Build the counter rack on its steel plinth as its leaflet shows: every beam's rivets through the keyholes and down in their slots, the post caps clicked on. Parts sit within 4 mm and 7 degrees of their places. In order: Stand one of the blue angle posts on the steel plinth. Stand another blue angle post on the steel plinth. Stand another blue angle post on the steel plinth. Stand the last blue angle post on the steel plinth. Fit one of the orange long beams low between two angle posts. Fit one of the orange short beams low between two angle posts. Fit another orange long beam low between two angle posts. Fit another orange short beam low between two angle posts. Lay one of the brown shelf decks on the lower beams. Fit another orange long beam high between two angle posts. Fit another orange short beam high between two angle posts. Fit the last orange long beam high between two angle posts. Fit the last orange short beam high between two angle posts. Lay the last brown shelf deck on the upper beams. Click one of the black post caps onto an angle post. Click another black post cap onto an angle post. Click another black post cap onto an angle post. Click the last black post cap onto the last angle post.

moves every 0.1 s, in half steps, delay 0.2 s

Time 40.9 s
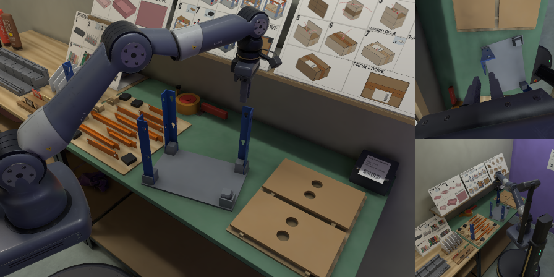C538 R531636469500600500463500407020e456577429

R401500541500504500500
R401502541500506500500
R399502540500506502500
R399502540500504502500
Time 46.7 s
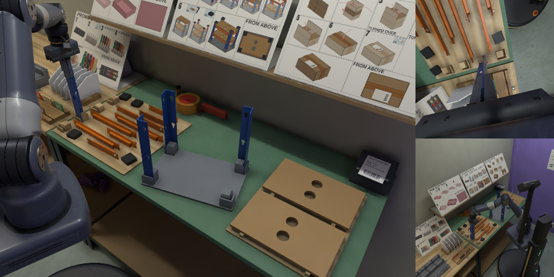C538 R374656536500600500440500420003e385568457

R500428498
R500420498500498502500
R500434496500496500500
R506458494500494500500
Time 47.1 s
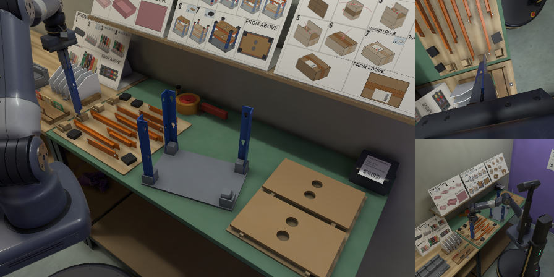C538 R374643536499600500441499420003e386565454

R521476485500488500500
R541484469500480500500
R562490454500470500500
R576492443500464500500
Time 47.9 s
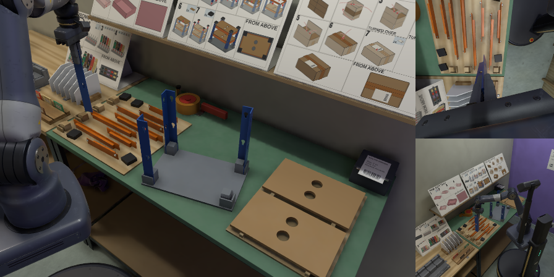C538 R397636520499600500474500404003e395554438

R588498435500462498500
R588498433500462500500
R588498435500462500500
R588498435500462498500
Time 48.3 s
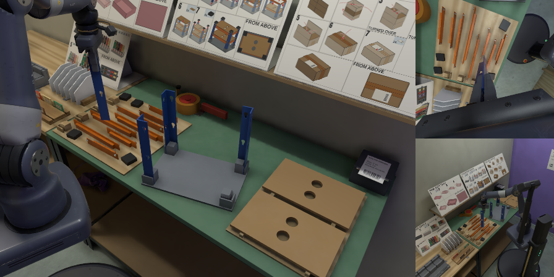C538 R416636506499600500502500400003e400549427

R588498435500464498500
R586498435500464500500
R590498435500462500500
R590498435500462500500
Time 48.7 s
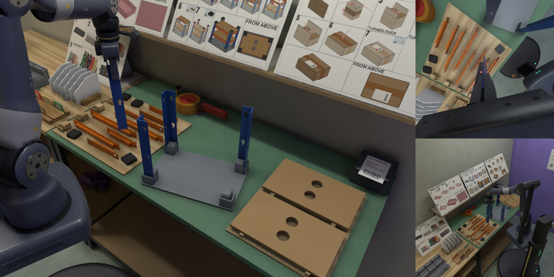C538 R435636492500600500530500405003e404547419

R588498435498462498500
R588498435498462498500
R588498435500462498500
R586498435500462500500
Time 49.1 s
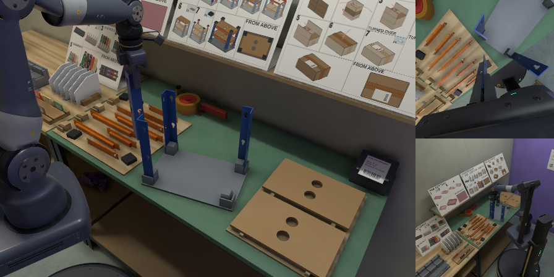C538 R454636478500600500556500417003e407547414

R590498433500462500500
R588498437500464498500
R588500437500466498500
R588502435500468500500
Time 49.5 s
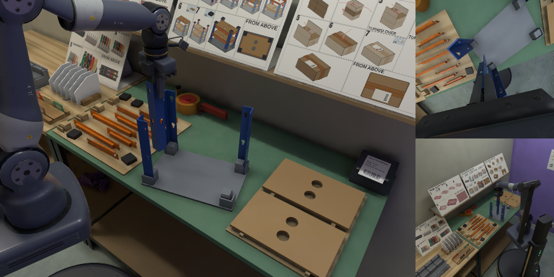C538 R474636464500600500577501436003e413547412

R588504433498472500500
R590504433498476498500
R590506435500480498500
R588510437500484500500
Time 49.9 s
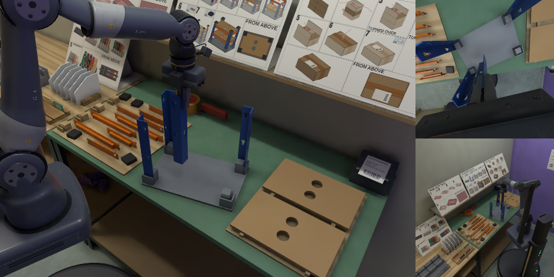C538 R493637450500600500589500454003e423550412

R586512437500488500500
R586512437500492498500
R580512441500496498500
R572512446
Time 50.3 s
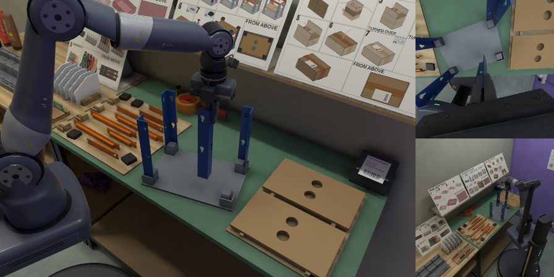C538 R512639436500600501593501463003e436555410

R551510460
R533506473
R514500488
hold
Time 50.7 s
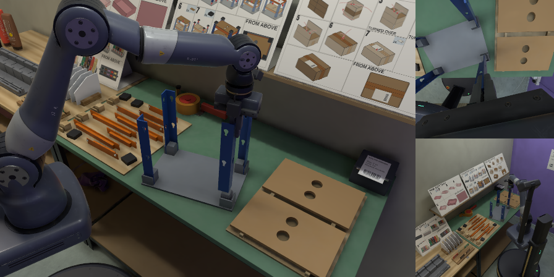C538 R525642427500600501593500464003e445560408

R498498500
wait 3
R496498500
hold
R496498500
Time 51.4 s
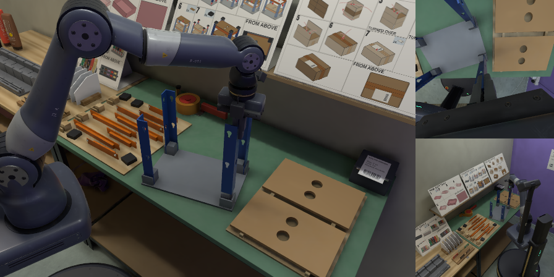C538 R525642426500600500593500464003e445561408

hold
hold
hold
R498512500
R500524498498498500500
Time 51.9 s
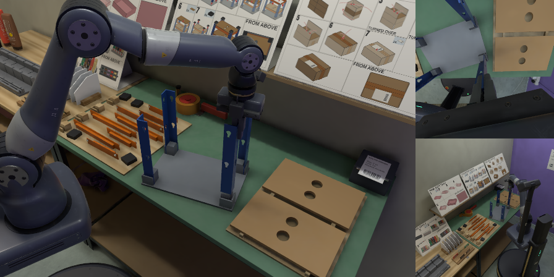C538 R525642427500600500593500464003e445560408

R500530498
R498530498
R498530500
R498534498
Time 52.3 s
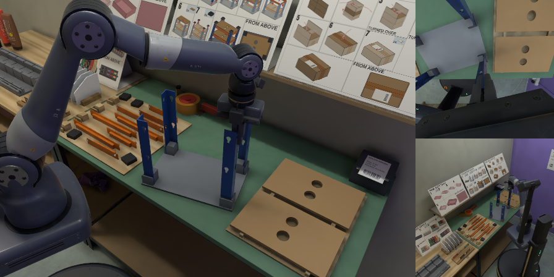C538 R525648427500600500593500464003e447562408

R500534498
R500528498
R498516500
hold
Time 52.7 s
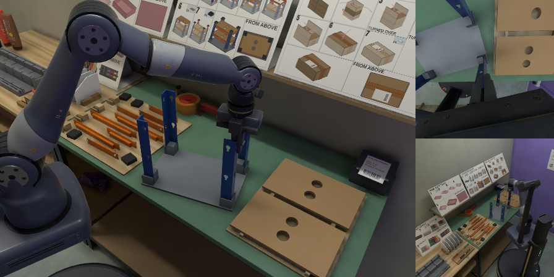C538 R525656426500600500593500464003e449564409

hold
hold
R500504498500500500517
hold
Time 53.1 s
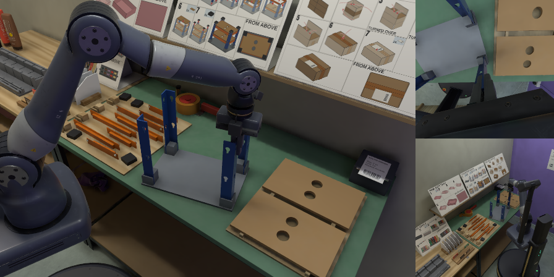C538 R525656426500600499593500464003e449564409

hold
hold
hold
R498498500
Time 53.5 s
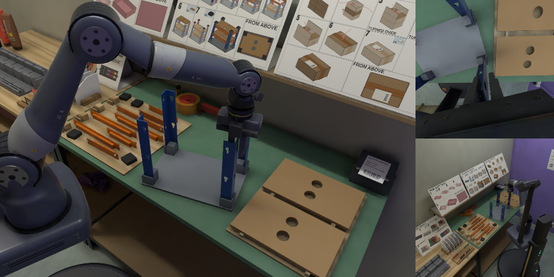C538 R525657426500600499593500464019e449564409

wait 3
R498474498
R498446498
R496422500
R492416504
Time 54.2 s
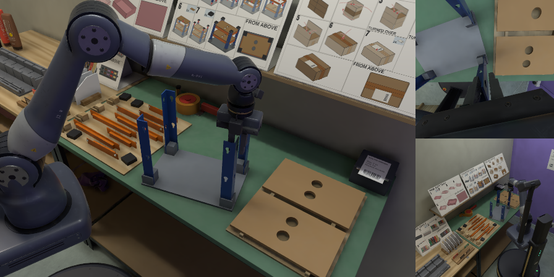C538 R525651426500600499593500464019e448562409

R480432511500496500500
R463458521500490500516
R443492534500484500500
R424516545500478500500
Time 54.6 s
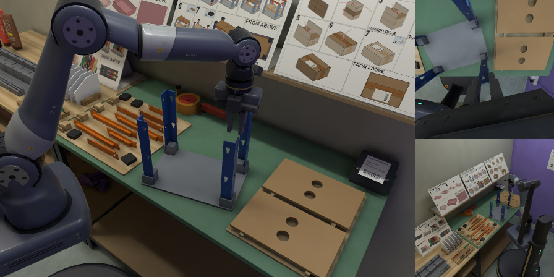C538 R521637429500600499595500468021e441558408

R416530553500476502500
R412534555502476502500
R414536553502476500500
R412536553500474500500
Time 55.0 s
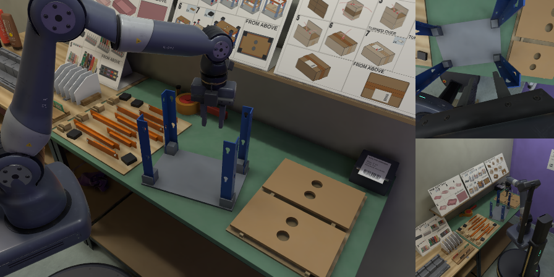C538 R504643440500600500599500484035e431553411

R414536553500474500500
R414534555502476500500
R412534555502476502500
R412536553500476502500
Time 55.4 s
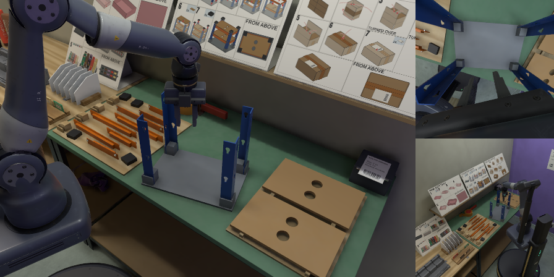C538 R485651453501600500600499504035e422550414

R414536553500476500500
R414534555502476500500
R412536555502474502500
R412536555500474502500
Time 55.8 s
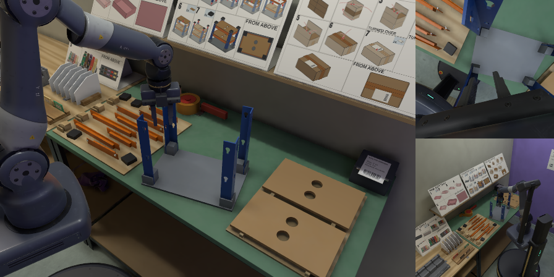C538 R466659465501600500598500522035e416549418

R414534555500476500500
R412536555502476500500
R412536555502474502500
R414536553502476502500
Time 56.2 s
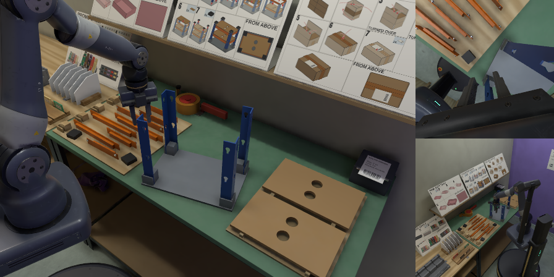C538 R446667477501600499591500541035e412550425

R412536555500476502500
R414534555500476502500
R414534555502476500500
R414536553502474500500
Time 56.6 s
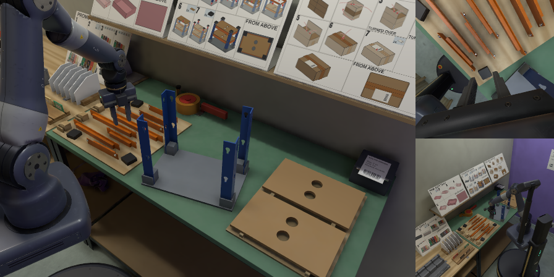C538 R427675489500600499582501557035e408554436

R414536553502474502500
R416534555502476502500
R420532551500478502500
R428530546500480500500
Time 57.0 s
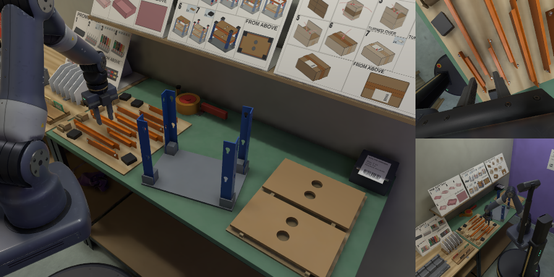C538 R408683501500600500570500572035e401560447

R447520532502484500500
R465512521502490502500
R486506510
R496502502
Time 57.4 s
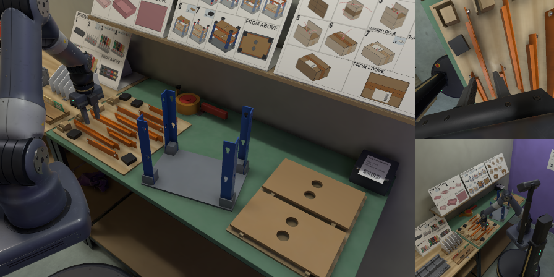C538 R396688509500600500561500580035e395565454

R500498498
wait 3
R502498498
R504498496
hold
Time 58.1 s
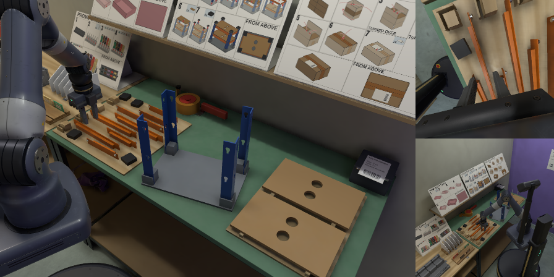C538 R396688510500600500561500580035e395565455

hold
hold
R500524498500498498490
R500550496
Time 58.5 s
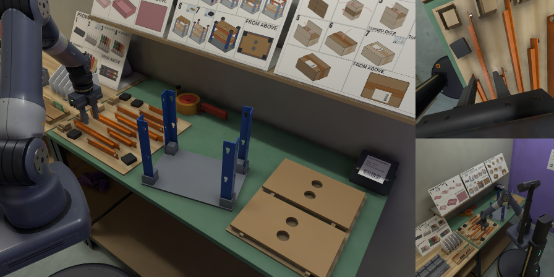C538 R396688510500600500561500580035e395565454

R498566496
R498568496
R500556498
R500540500
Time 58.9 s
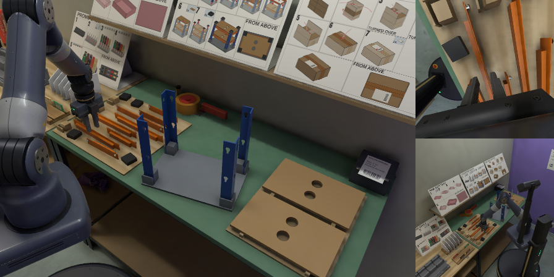C538 R396701509500600499560500580025e395572462

R500520498
hold
hold
R500498500500500500474
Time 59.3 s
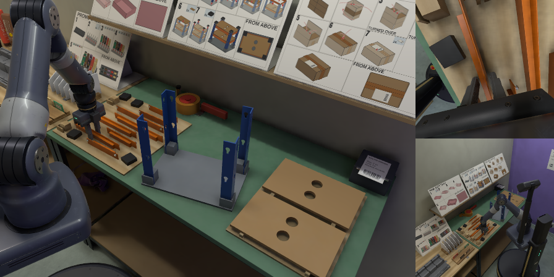C538 R396707509500600500560500580025e395575465

hold
hold
hold
hold
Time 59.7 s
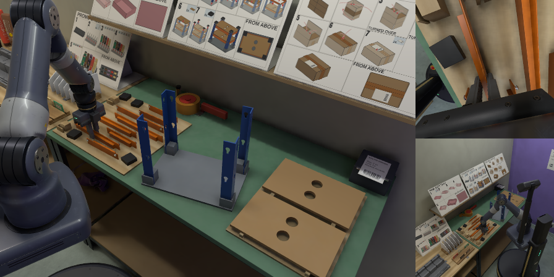C538 R396707509500600500560500580012e395576465

hold
R502474496
R502446496500502500500
R508426492502508500500
R516422487500516500500
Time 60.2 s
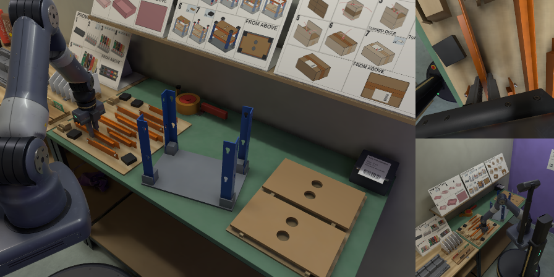C538 R396701509500600500560500580012e395572462

R527432479500526500500
R535448473500532500500
R541454471500536500500
R541454469500538500500
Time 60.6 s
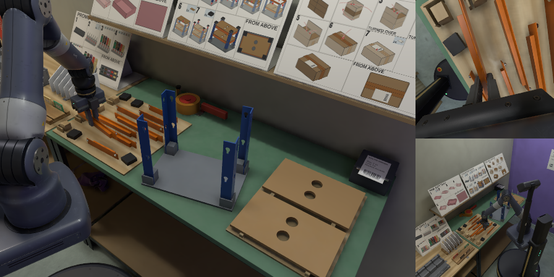C538 R401687505500600500573500568012e397563451

R541456469500538500500
R541456469500538500500
R541456469500538500500
R541454469498538500500
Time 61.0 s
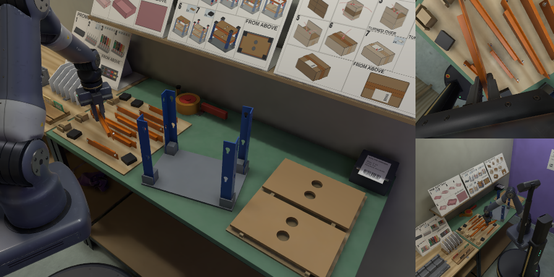C538 R410678499500600500590500544012e401556442

R539456469498538500500
R539456469500538498500
R541456467500538498500
R541456469500536500500
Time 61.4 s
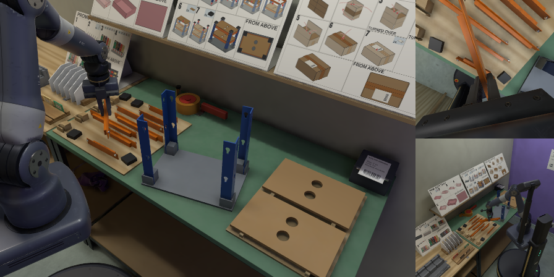C538 R419668492500600500599500515012e403552432

R541456469500536500500
R541456469500538500500
R541456469500538500500
R539456469500538500500
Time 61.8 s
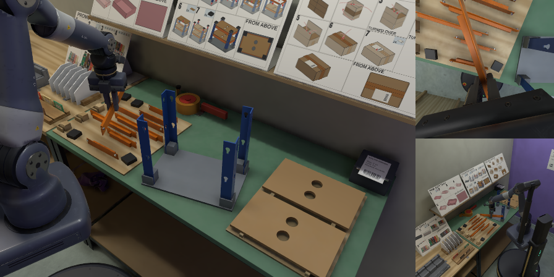C538 R428659486500600500599500487012e404548423

R539456469500538500500
R541454467498538498500
R541456467498538498500
R541456469500538500500
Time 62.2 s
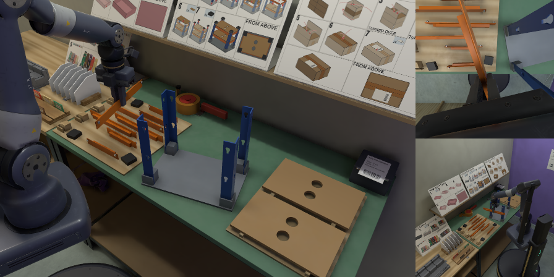C538 R437649480500600500591499459012e404546415

R541456469500538500500
R541460469500538500500
R541466469500536500500
R543470467500538500500
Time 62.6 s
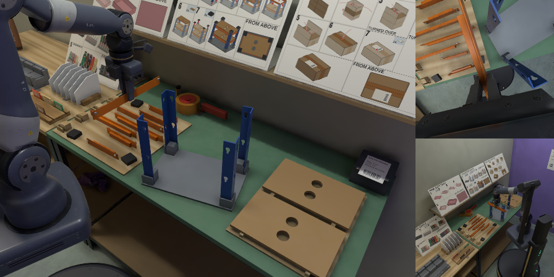C538 R445640473500600500575500434012e403545410

R545476466500538498500
R547480466500538498500
R547486464498538500500
R547492462498538500500
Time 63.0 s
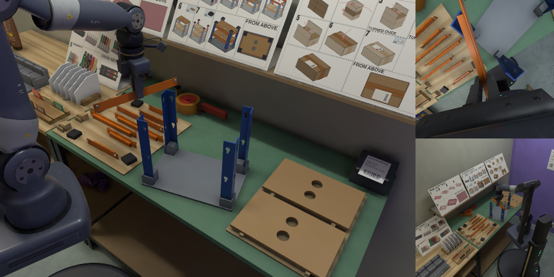C538 R455635466501600500553500415012e403545407

R549498462500538500500
R551502462500538500500
R551506462500536498500
R551510460500538498500
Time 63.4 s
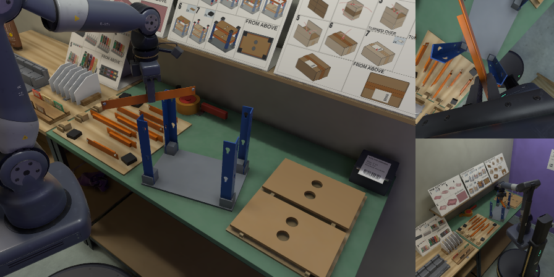C538 R466634458500600499526499404012e407545407

R551510462500538498500
R553510462500538500500
R553510460500538500500
R551508460500538500500
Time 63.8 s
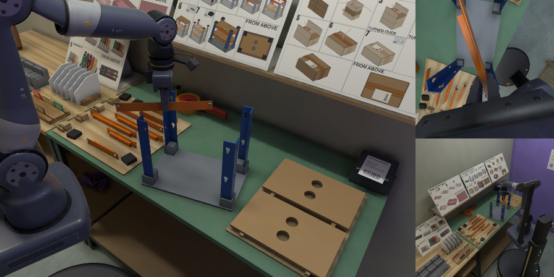C538 R478637450500600499498499400012e412546407

R547508464500534500500
R541508467498530498500
R533506475498524498500
R521502483500516500500
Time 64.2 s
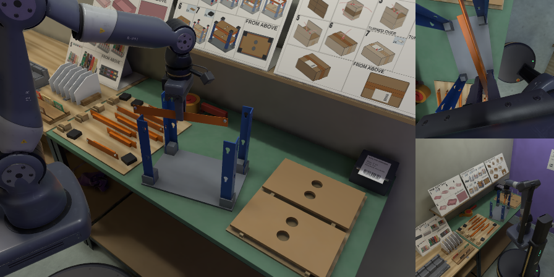C538 R488639442500600499471499404012e418548408

R510500490
hold
hold
hold
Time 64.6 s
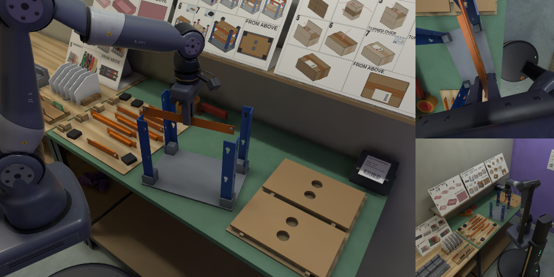C538 R491640440500600499465499406012e420548408

hold
R498498500
R496498500
hold
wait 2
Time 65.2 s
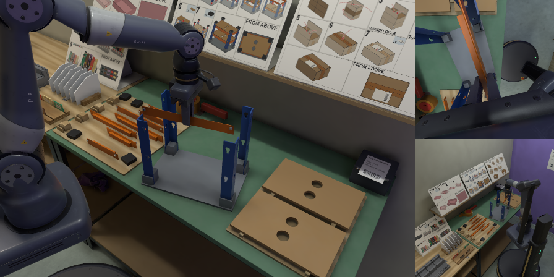C538 R491640440500600499465499406012e420548408

R500520500500502500500
R500544500502502500500
R500572500
R500592498
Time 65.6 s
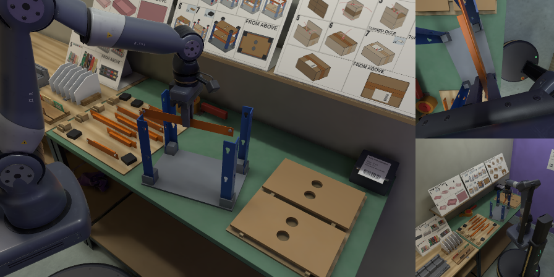C538 R491644440500600499464499407012e422549409

R500602498
R500604498
R498598498
R498586498
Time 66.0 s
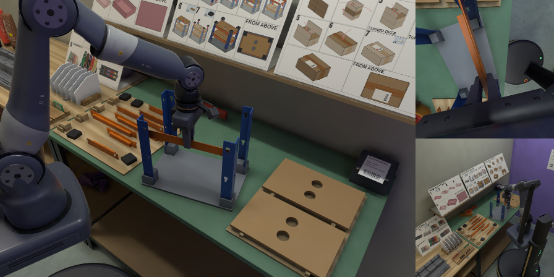C538 R491666440499600500464500407012e432554413

R498562496
R498540494
R496518496
R498502498
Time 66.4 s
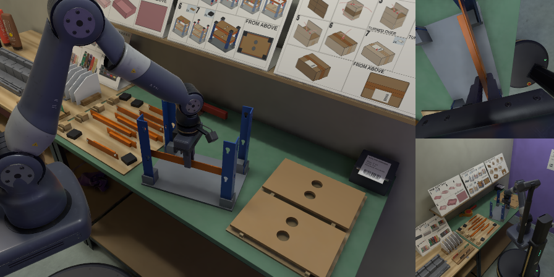C538 R491681439500600500464500407012e440559416

hold
hold
R496498492
R494498486
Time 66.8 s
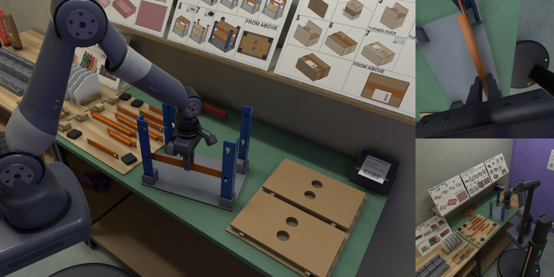C538 R490682439500600500464500407012e440559417

R495498484
R494500486
R496508492
R498514498
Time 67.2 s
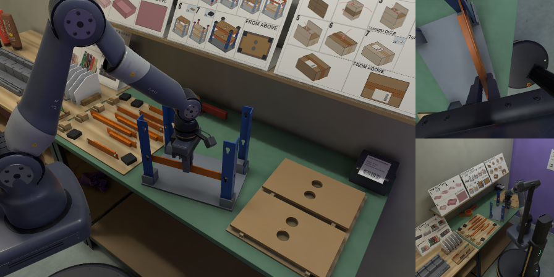C538 R489682436500600500464500407012e439558415

R500518500
R500516500
R500510500
hold
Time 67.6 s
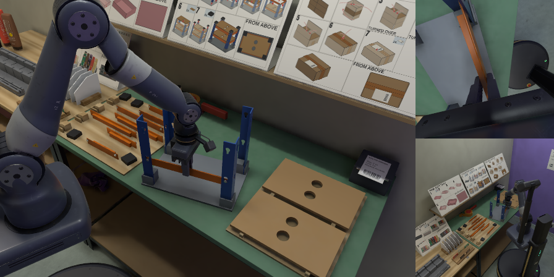C538 R489685436500600500464500407012e442560416

hold
R500502498
R500502500500500498514
hold
hold
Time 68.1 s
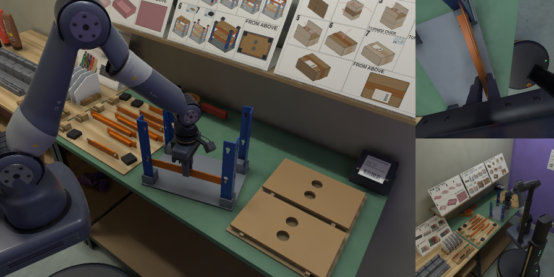C538 R489686436500600500464500407016e442560416

R498498498
hold
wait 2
R500474498
R498446500
